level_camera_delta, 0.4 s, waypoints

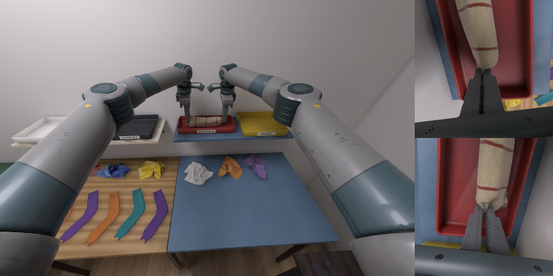R 98 426 692, 1 99 11, -5 -11 99, 7. L -111 423 687, -1 99 12, 5 12 -99, 3. Base. Head 0 39. Camera 824, 0 64 77, 100 0 0

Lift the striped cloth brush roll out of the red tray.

R501485491511500501499 L500481490511500500497 B500500500 E499500
